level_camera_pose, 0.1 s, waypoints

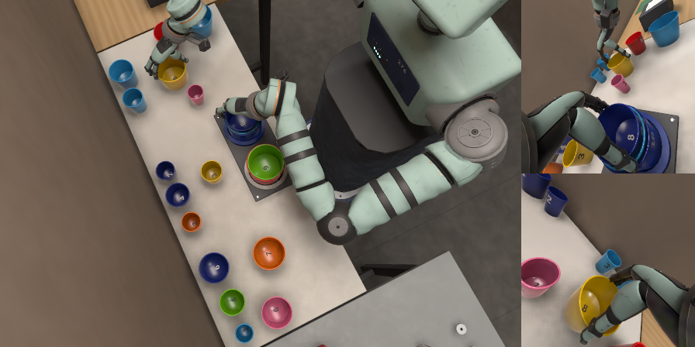R -259 982 515, 0 100 0, -87 0 -49, 80, tips 12 -10 103, 18 83 105, 4 83 106. L -64 955 370, 0 100 4, 99 0 -14, 81, tips 13 13 102, 18 -84 106, 3 -81 105. Base. Camera 1050, -1 98 22, 100 1 0
R435746379500600500413500451080t500500500i500500500m500500500 L484739342500600504599500486081t500500500i500500500m500500500 B500500500

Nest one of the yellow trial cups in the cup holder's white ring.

R437735377500600500413500451065t500511503i499493501m500495500 Lt500506497i500486494m500485497
